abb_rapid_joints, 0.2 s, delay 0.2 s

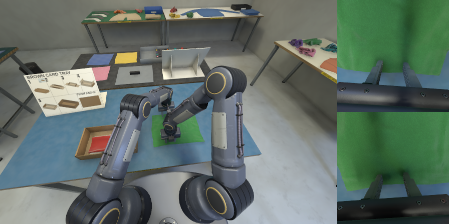R joints -16 50 5 116 -49 31 65, 378 -65 18, 0 0 -100, 1 -100 0, 44. L joints -29 79 -12 50 -7 61 -150, 587 -63 16, -1 0 -100, 0 100 0, 43. Torso joints 508. Base. Camera 49 -10 736, 61 -8 -78, -13 -99 0
T_ROB_R: MoveAbsJ [-16.0,49.7,5.1,115.7,-48.8,31.1,64.9], vmax, fine, tool0;
T_ROB_R: g_MoveTo 44.3;
T_ROB_L: MoveAbsJ [-28.9,79.2,-11.7,49.6,-7.4,60.9,-150.1], vmax, fine, tool0;
T_ROB_L: g_MoveTo 43.0;
Set_torso [508.5];
Set_base [0.0,0.0,0.0];

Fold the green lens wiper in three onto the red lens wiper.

T_ROB_R: MoveAbsJ [-16.1,50.5,4.5,115.5,-49.2,30.4,65.2], vmax, fine, tool0;
T_ROB_L: MoveAbsJ [-28.7,80.0,-11.6,49.1,-7.5,60.5,-150.1], vmax, fine, tool0;
